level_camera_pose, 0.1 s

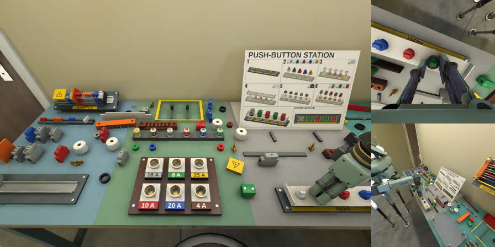R 369 426 191, -1 100 0, -94 -1 -33, 30. Base. Camera 484, 0 69 73, 100 0 0
R592607298499600500406499467030 B500500500

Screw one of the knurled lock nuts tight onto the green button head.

R593607298499600500410499457020
